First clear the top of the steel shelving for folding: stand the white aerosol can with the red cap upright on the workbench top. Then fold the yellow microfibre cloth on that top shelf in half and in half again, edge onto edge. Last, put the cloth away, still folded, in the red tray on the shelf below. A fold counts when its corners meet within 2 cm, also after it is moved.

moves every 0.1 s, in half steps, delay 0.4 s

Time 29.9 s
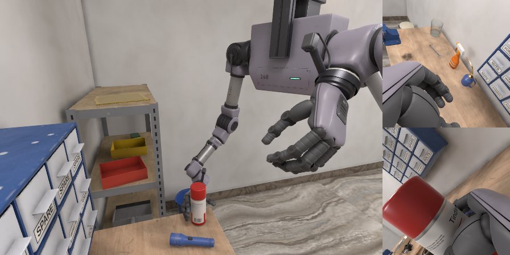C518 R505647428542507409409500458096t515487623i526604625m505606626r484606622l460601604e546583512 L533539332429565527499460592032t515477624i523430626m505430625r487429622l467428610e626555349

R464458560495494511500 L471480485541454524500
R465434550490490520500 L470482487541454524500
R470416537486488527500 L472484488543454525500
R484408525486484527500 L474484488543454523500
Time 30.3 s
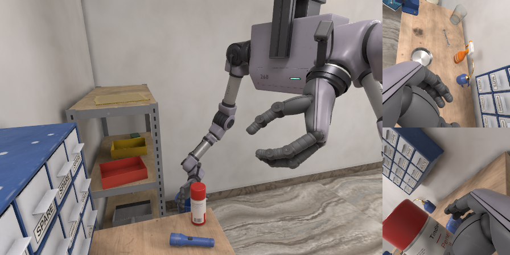C518 R499645441542507409409499458096t515487623i526604625m505606626r484606622l460601604e543581520 L526534329412544516481435573032t515477624i523430626m505430625r487430622l467428610e619555350

R499406516484478527500 L476484491544456521500
R516404509484472527500 L475484493546454522500
R533408501487470523500t500503501i500497501m500498500r500498500l500498501 L475488493546454522500
R552416492488466519500t500505502i499495501m500495500r500495500l501496502 L476490495546456522500
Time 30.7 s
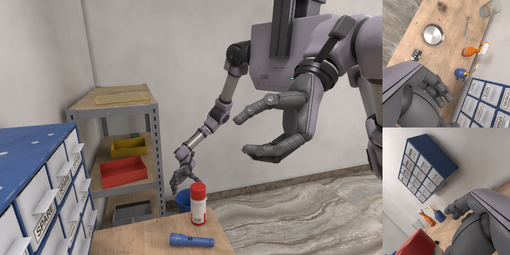C518 R493630451547508412414482452096t515487623i526604625m505606626r484606622l460601604e538577532 L520529325403525494475412541032t515477624i523430626m505430625r487430622l467428610e611555351

R556432487491468516500l501496502 L480490498541462518500
R532464491495482509500t500504501i500498500m500496500r500496500 L490494497522478509500
Rt500503500m500497499r500497500 L498498499507492504500
Ri500503498m500497500
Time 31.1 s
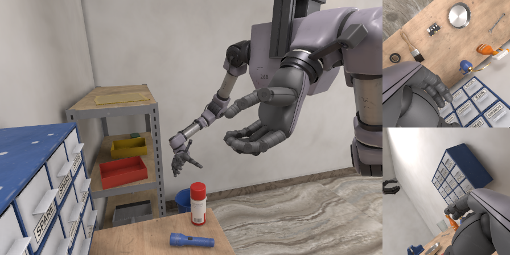C518 R498610453563510423431462439096t515489623i526603625m505605626r484605622l461600604e536571542 L514526322406515468483401501032t515477624i523430626m505430625r487430622l467428610e602554353

Ri500504498
Ri500504498
R501498498t500504501i501507498m500499500r500497500l500499500
R524482490499490504500t500503500m500499500r500499500l501497501 L493498502515488504500
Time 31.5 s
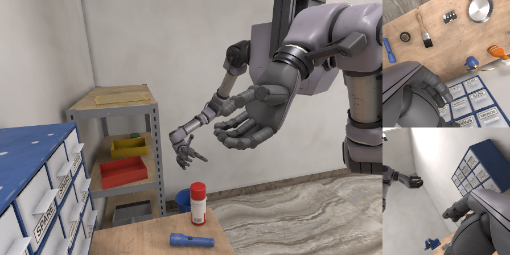C518 R505604452571512431441456432088t515494625i525595627m505600625r484600622l462595607e536569545 L513525322411515458491402485032t515477624i523430626m505430625r487430622l467428610e598553354

R557458477499474512500t500506500i500503498m500495500r500496500l501495502 L482494503534470512500
R572446467497466516500t500507500i500498499m500492500r501494500l501495501 L476492503545460517500
R572442461497466518500t500509500i500495499m500490500r501490500l501494501 L477492508547458518500
R566438459491468522500t500510500m500489500r501489500l502492500 L478492512547458516500
R554432459486470525500t500510500m500489500r501489500l502492499 L477492514547460516500
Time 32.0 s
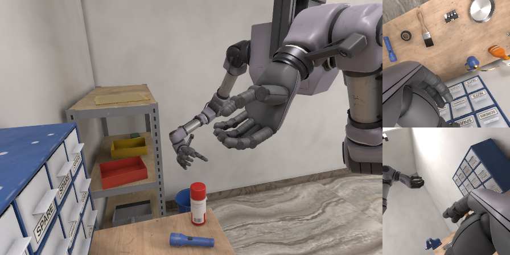C518 R507602451573512433443455431085t515497625i525597627m505598626r485597622l462592608e536569545 L512524322412515455493402480032t515477624i523430626m505430625r487430622l467428610e597553355

R535426460483474528500t500510500i500497499m500489500r501489500 L477492516547460516500
R516426461483478530500t500510500i499493500m500489500r501489500l501495499 L476492518546462513500
R488434457484484533500t500509500i499491500m500494500r501490500 L475492522546462513500
R459444446490492535500t500508500i499491500m500494500r500495500l501495500 L476492524546464513500
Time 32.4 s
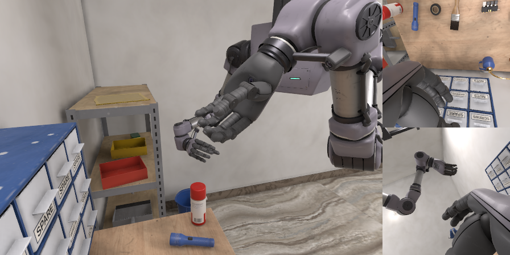C518 R522590444585521451468447422068t515507625i525591627m505587626r486588622l465582611e540572542 L508523323426523437516415450032t515477624i523430626m505430625r487430622l467428610e589551357

R441450439496500536500t500503500i499491500m500496500r500496500 L478492527545464511500
R434452435498506535500t500502500i499490500 L477492529543466509500
R433450437500508535500t500500499i500496499 L476490531543468510500
R433450437501510534500t500513498i500494499m500496499 L477490529541468510500
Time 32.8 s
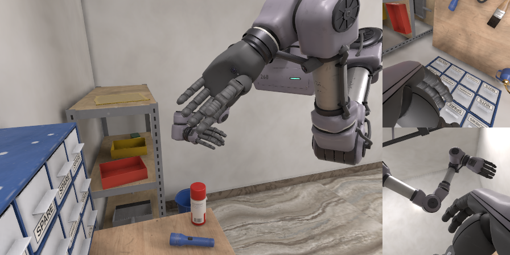C518 R526576435586536463495433426046t515519625i524585626m505574626r487574622l466575609e536576532 L503522326443540428541439433032t515477624i523430626m505430625r487430622l467428610e582548360

R434448439503512532500t500501500m500500499 L477488529540470507500
R432446440505514533500t500505499i500495499m500498499 L476488531540470505500
R429444444509518532500t500494500i500498500m500502500 L478488531538472505500
R425444449514520531500t500496501 L480486534536474506500
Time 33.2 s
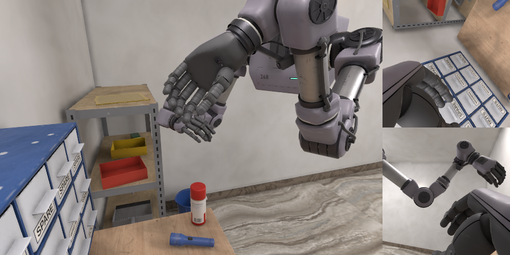C518 R512566422572556460512433427035t515523625i523575626m505571626r487571622l467571609e524577515 L499521333457560432563466431032t515477624i523430626m505430625r487430622l467428610e575545363

R421446456516522530500t500496501 L480488532534474506500
R417448463519522528500 L481486530532476505500
R415452477521524527500 L481486528530478503500
R417456492521524527500 L481488528529480502500
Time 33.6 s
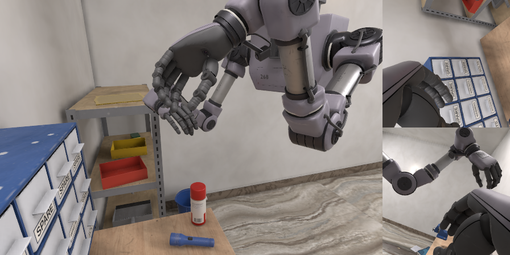C518 R496555409553573457520440422027t515527624i523570625m505569625r487570622l467571609e515574497 L494519340468576443579489440032t515477624i523430626m505430625r487430622l467428610e570541365

R417454505520522525500 L483488528526480503500
R418452516518520524500 L484488525524482503500
R419450526518520524500 L487490523522484502500
R420446533516518523500 L488490519520486502500
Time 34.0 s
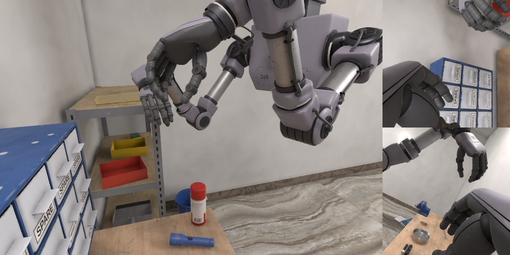C518 R478544401529587461517455412032t515523625i523570625m505570625r487570622l467571609e506565479 L490517346475587458589504455032t515477624i523430626m505430625r487430622l467428610e566538368

R424442538513518520500 L489490518516488501500
R427438543510518522500 L489492516515490500500
R432438547510516522500 L492494512513490500500
R438438548509514519500 L495496509510492501500
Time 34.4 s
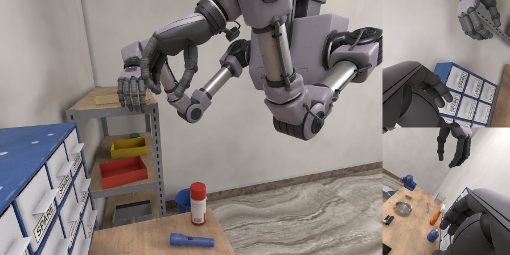C518 R459534404507595471509470405032t515523625i523570625m505570625r487570622l467571609e496554471 L487514353478593472594513469032t515477624i523430626m505430625r487430622l467428610e563536370

R453448540506512514500 L496496507506496500500
R467464528505508510500 L498498506504498501500
R483482514502504507500 L499498502502498501500
hold
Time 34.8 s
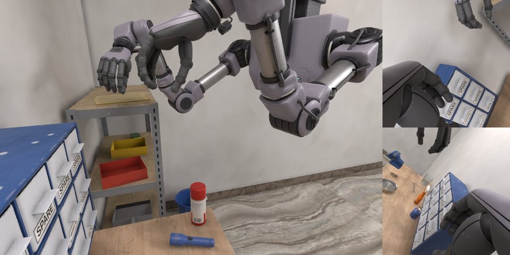C518 R442521413489597479501479402032t515523625i523570625m505570625r487570622l467571609e487542472 L485513356480596481596516479032t515477624i523430626m505430625r487430622l467428610e561535372

hold
hold
hold
R500500500 B498497499
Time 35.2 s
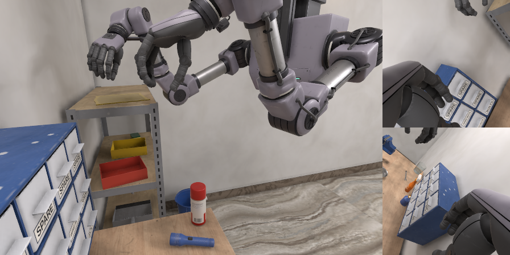C518 R434512420480597484496482402032t515523625i523570625m505570625r487570622l467571609e483535473 L484512357480596484597518482032t515477624i523430626m505430625r487430622l467428610e560534372

B494491496
B489483493
B484474490
B479467487
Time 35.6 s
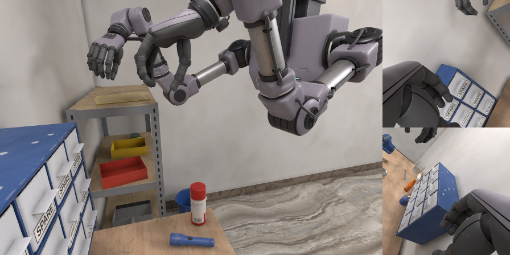C518 R434512420480597483496482402032t515523625i523570625m505570625r487570622l467571609e483536473 L484512358480597484597517482032t515477624i523430626m505430625r487430622l467428610e560534372

B475461484
B471455481
B468450479
B465446477
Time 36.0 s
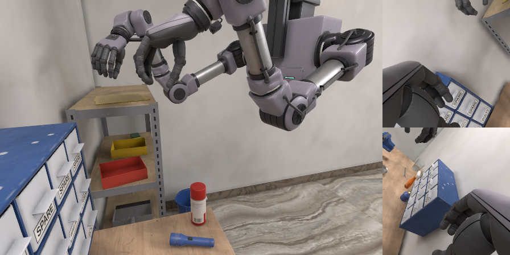C518 R432512434479597484494482402032t515523625i523570625m505570625r487570622l467571609e482535483 L480512370479597484596517480032t515477624i523430626m505430625r487430622l467428610e558534381

B463444477
B462443477
B463443477
B463444476
